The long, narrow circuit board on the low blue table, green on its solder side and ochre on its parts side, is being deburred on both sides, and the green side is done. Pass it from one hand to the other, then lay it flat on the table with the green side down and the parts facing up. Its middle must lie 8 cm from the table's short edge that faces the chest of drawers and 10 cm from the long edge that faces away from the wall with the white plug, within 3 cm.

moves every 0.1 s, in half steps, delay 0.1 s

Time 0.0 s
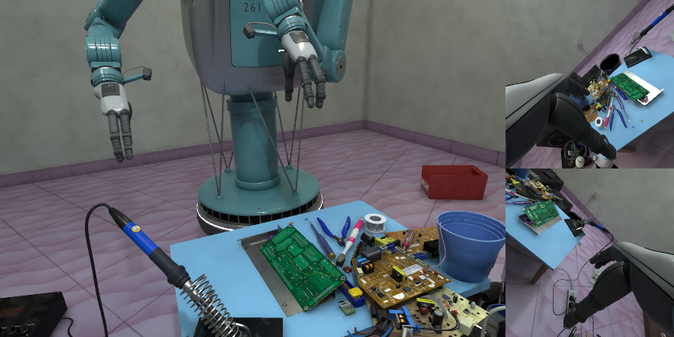C520 R430539410500600500531500405096t515488623i521606624m504606625e396468496 L524521415500600500469500595096t515512623i521394624m504394625e556509489

hold
R500506500 L500506500e518506484
R500520500e500510496 L500520500e545520459
R500538500502500500500e500518492 L500540500502500500500e549536455
R500548500e502526490 L500550500e527544475
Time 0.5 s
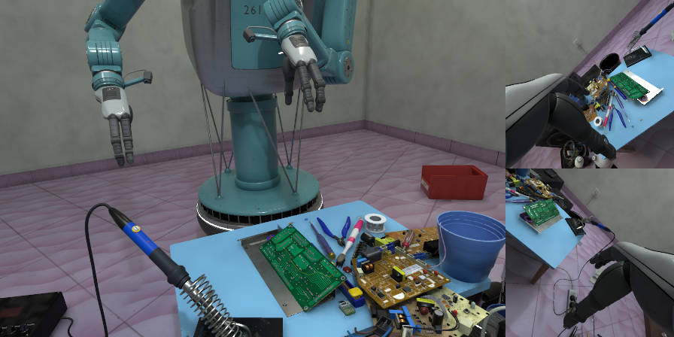C520 R430544410500600501531501405096t515488623i521606624m504606625e396470495 L524526415500600500469500595096t515512623i521394624m504394625e563513483

R500550502e504528492 L500552500e514546488
R500548502e506526494 L500552500502500502500e514546488
R500538500e504520494 L500548500504500502500e508544488
R500522498498500500500e500512496 L500530500504500502500e498538488
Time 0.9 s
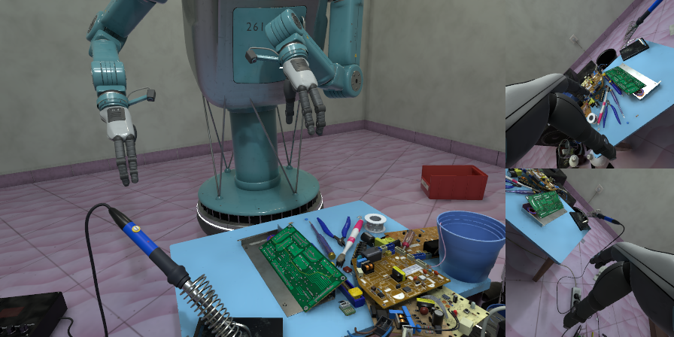C520 R430553410500600501531501405096t515488623i521606624m504606625e397475493 L524536415500600502469498595096t515512623i521394624m504394625e565520481

R500506498
hold
L498500502
hold
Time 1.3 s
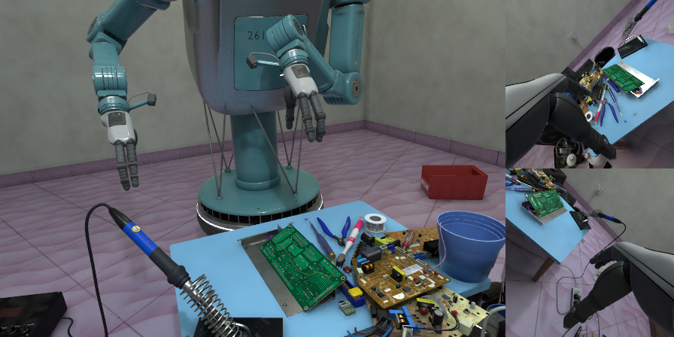C520 R430554410500600500531500405096t515488623i521606624m504606625e397476493 L524538415499600503469497595096t515512623i521394624m504394625e565525480

hold
L500502500498506498500
L500502498496516496500t500499500
L498504494494530492500t500495501i500503501m500502500
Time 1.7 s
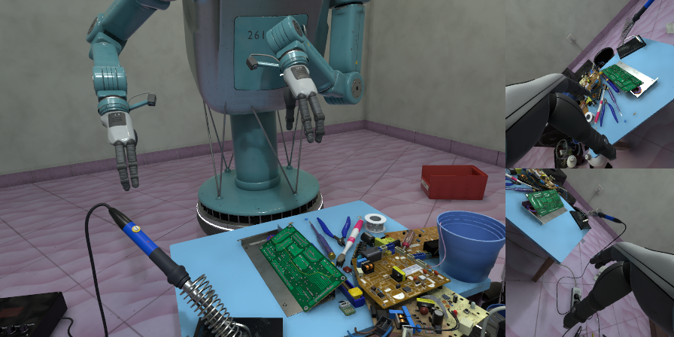C520 R430555410500600500531500405096t515488623i521606624m504606625e397476493 L524539415500600502472498596096t515512623i521394624m504394625e565525480

L498506492490542488500t500499501i500502501
L498508492486552486500t500499501m500503500
L498508492484560484500t500499500i500502500e574492486
L498510490482562482500t500494501m500501500e581486480
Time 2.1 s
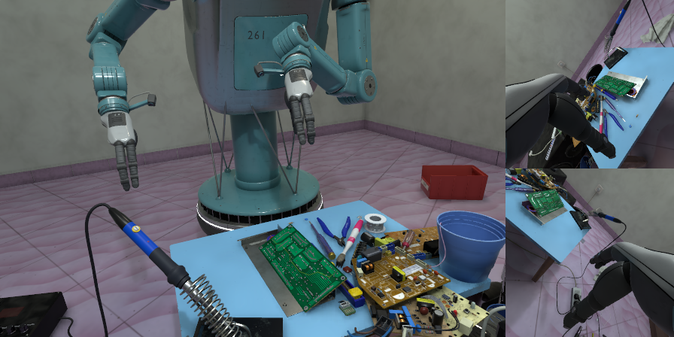C520 R430555410500600500531500405096t515488623i521606624m504606625e397476493 L524540414509599493505507600096t515510624i521397625m504396625e574525479

L498510490480562482500t500487503i500505502m500503501e579482480
L498510492479562479500t500499500i500499499m500503500e574478482
L498510492479560479500t500494501i500499500e573474480
L500512492477558479500t500504499i500497499e569470478
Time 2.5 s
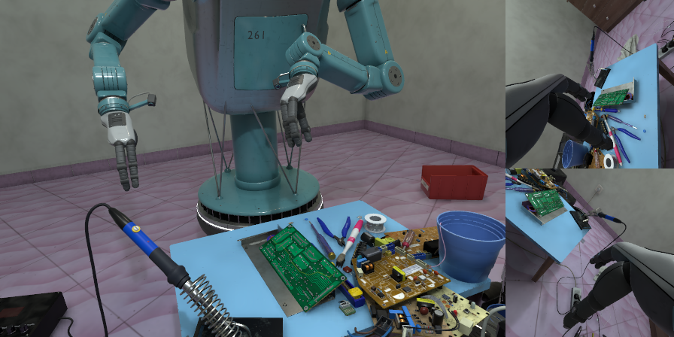C520 R430555410500600500531500405096t515488623i521606624m504606625e397476493 L524542411516595472551517585086t515502626i521402626m504399626e591521474

L500514492475558477500t500501500i500501500m500501500e567466478
L500514492473558477500t500490501i500509501m500504500
L500512492469556479500t500499499i500502499m500505500
L502514490467554479500i500501499m500505500
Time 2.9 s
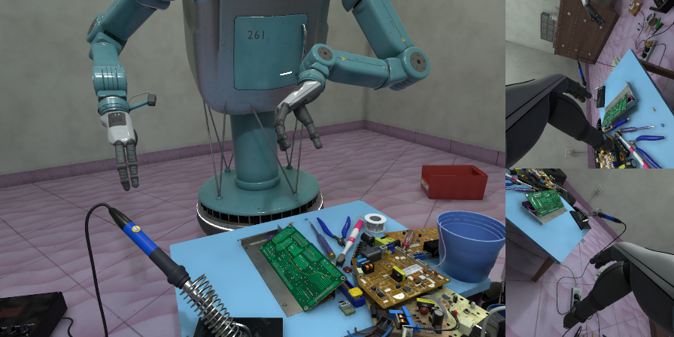C520 R430555410500600500531500405096t515488623i521606624m504606625e397476493 L523544408514584447584519551079t515498626i521406627m504402625e604514470

L504516490465554479500t500503498i500500499m500505500
L502516490460552481500t500499499i500504500
L502518488456548483500t500493501i500505501m500503500
L502520486450542487500t500498500i500501500
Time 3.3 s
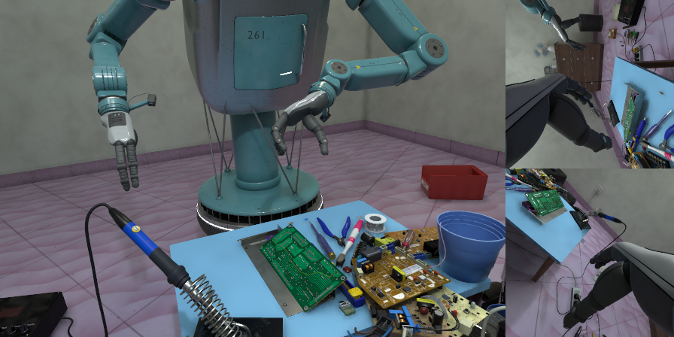C520 R430555410500600500531500405096t515488623i521606624m504606625e397476493 L524547405500564423599513511077t515499624i521407626m504408625e614507467

L502520484446536489500t500495500i500503500m500505500
L502520488448528489500t500498499i500502499m500505500
L500518488452522489500t500496500i500503500m500505500
L498520488454518487500t500496500i500504500m500505500
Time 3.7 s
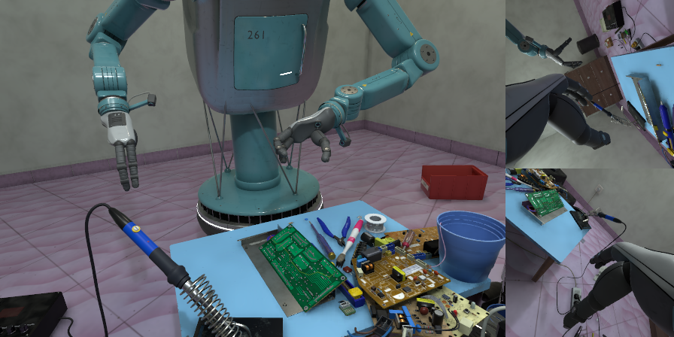C520 R430555410500600500531500405096t515488623i521606624m504606625e397476493 L523550401483532407599503483067t515494624i521411625m504412625e614510476

L502526488452518481500t500495500i500505500m500504500
L506528488453520475500m500505500
L508524486453524473500t500496500i500504500m500504500
L506520484455530469500t500496500i500505500m500505500
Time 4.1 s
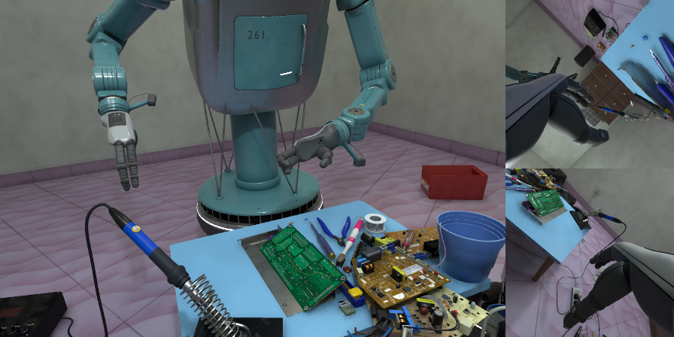C520 R430555410500600500531500405096t515488623i521606624m504606625e397476493 L524554398471503404594480471058t515489624i521416625m504418625e596521494

L504516484459536465500t500496500i500505500m500504500
L506514484463542461500t500496500i500505500m500505500
L506514486469544457500t500496500i500505500
L506512486473544455500t500496500i500505500m500505500
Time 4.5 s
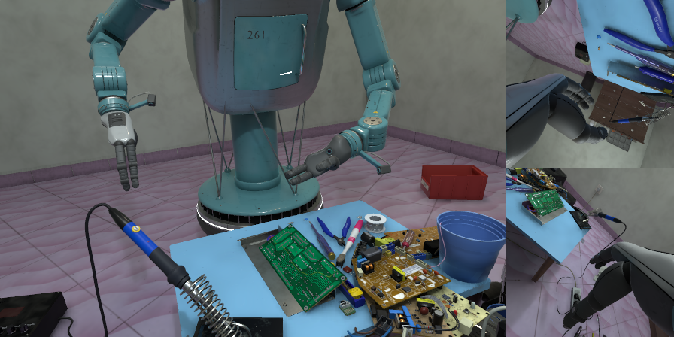C520 R430555410500600500531500405096t515488623i521606624m504606625e397476493 L524557396444487418574447458047t515485624i521422625m504423625e596521487

L506510486475542453500t500496500i500505500
L506510486477540451500t500496500i500505500m500505500
L504508488477538447500t500496500i500504500m500503500
L500506488477534445500t500496500i500505500m500504500
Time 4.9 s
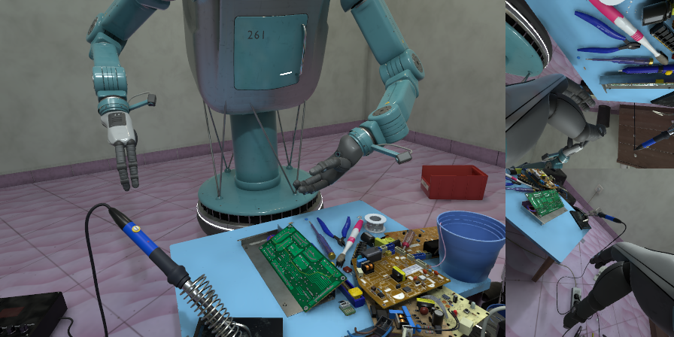C520 R430555410500600500531500405096t515488623i521606624m504606625e397476493 L524559394419498441536419453037t516480624i521428626m504429625e603516472

L500506490475528443500t500496500e511476450
L500508492473522441500t500496500i500505500m500504500
L498508494471514439500t500496500
L496512494469502441500t500496500i500503500m500504500
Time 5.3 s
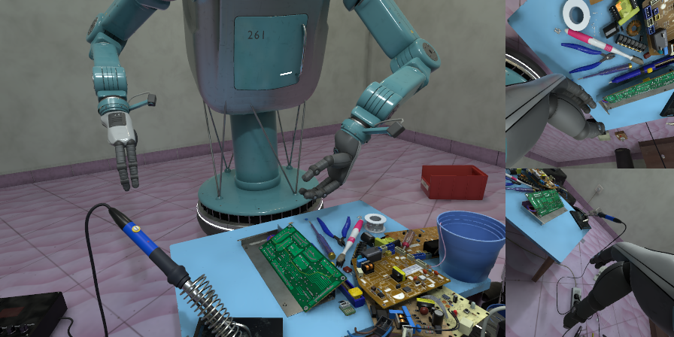C520 R430555410500600500531500405096t515488623i521606624m504606625e397476493 L524562392414525455490406467028t516476624i521433626m504433625e606510461

L492520494469492447500t499496500
L486534490473488461500t500493499i500505499m500503499
L480548484485492480500t500498500i500501500m500501500
L480550486494496492500
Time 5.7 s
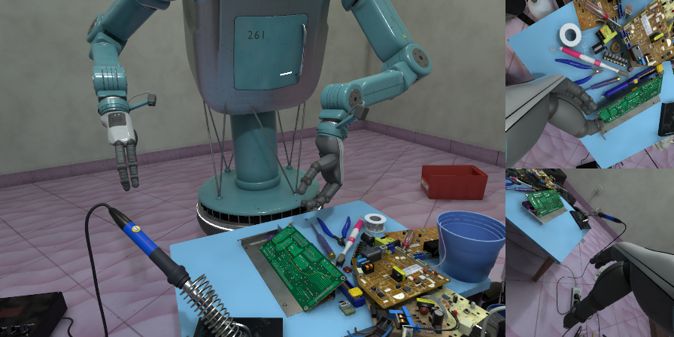C520 R430555410500600500531500405096t515488623i521606624m504606625e397476493 L521570390428542445459410485018t515470624i521437625m505436625e597514459

L484538490
L492522496
L496510498
hold
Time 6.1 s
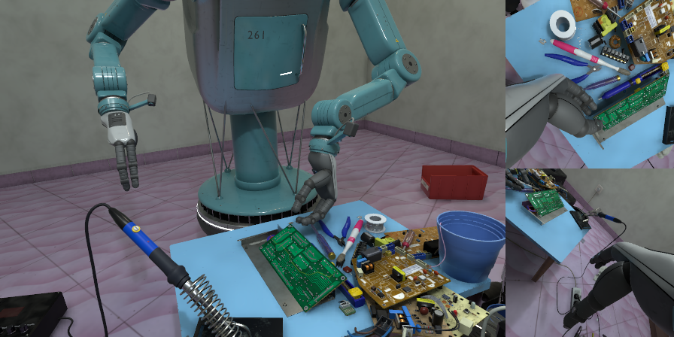C520 R430555410500600500531500405096t515488623i521606624m504606625e397476493 L519575388429542444458410485019t515471624i521436625m505436625e593515459

L500500500
hold
L498504498
L492512492
L484518488
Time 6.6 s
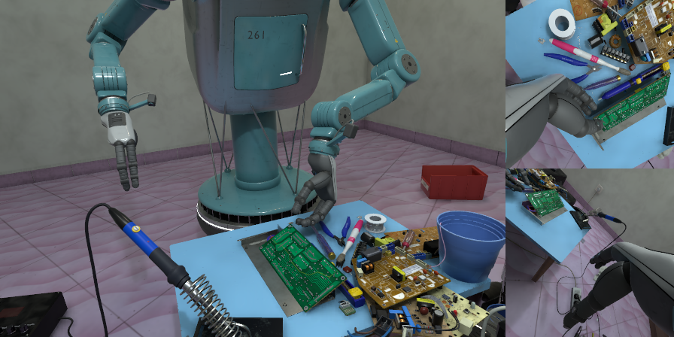C520 R430555410500600500531500405096t515488623i521606624m504606625e397476493 L519576388429542444458410485019t515471624i521436625m505436625e593516459

L478518483
L478516483
L482512486
L488508492
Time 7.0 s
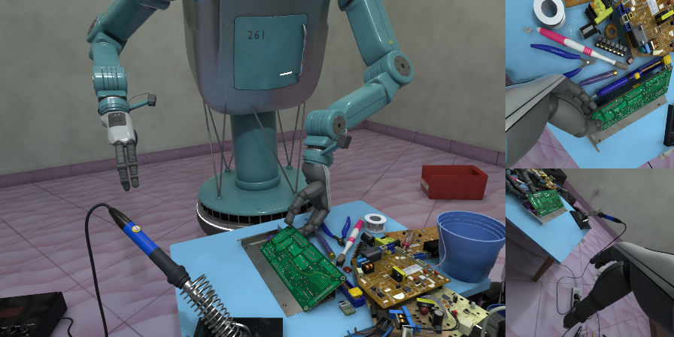C520 R430555410500600500531500405096t515488623i521606624m504606625e397476493 L515580385429542444459410486020t515471624i521436625m505436625e587516456

L494504496
hold
hold
Lt500495500i500505500m500505500
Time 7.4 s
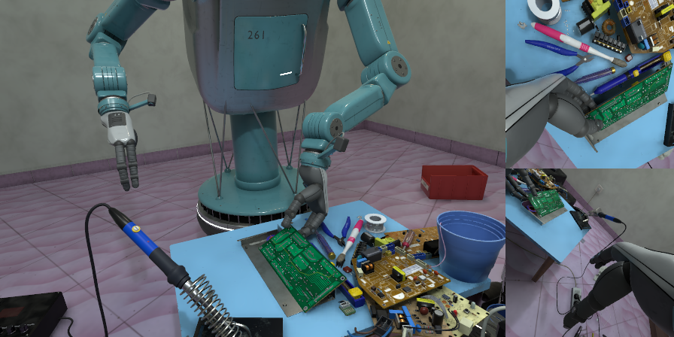C520 R430555410500600500531500405096t515488623i521606624m504606625e397476493 L514580384429542444458410485019t515471624i521436625m505436625e585516455

hold
Li500506500m500505500
Lt500495500i500506500m500506500
Li500506500m500505500
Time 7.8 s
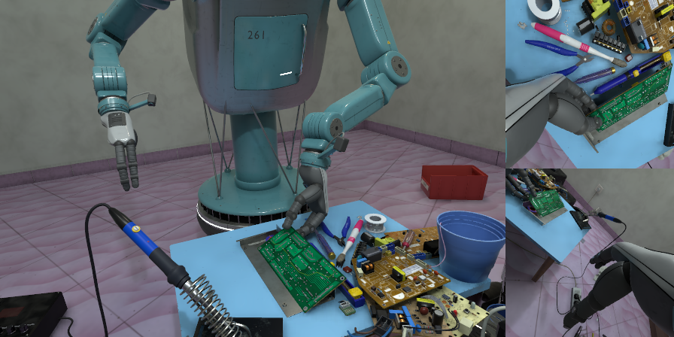C520 R430555410500600500531500405096t515488623i521606624m504606625e397476493 L514580384429542444458410485008t516465624i521443626m505442626e585516455

Lt500496500i500506500m500506500
Lt500495500i500502500m500506500
hold
Lm500502499
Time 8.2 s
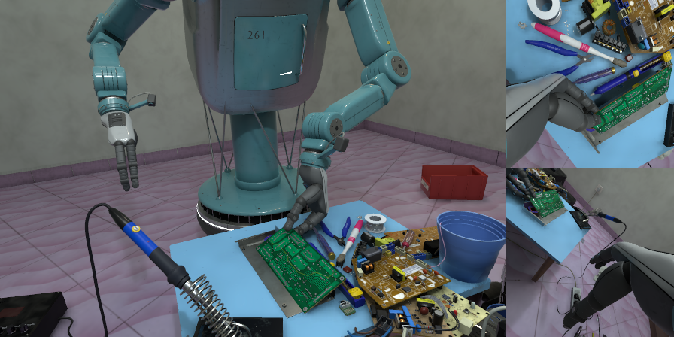C520 R430555410500600500531500405096t515488623i521606624m504606625e397476493 L514580384429542444458410485000t516461625i521446626m504447626e585516455

Lt501489496i499510497m500505497
Lt502477490i499518493m500509495
Lt504469484i498523489m500512493
Lt503470484
R504500498500500498500t500501500i500499500m500499500 L500496500t502469484m502512494
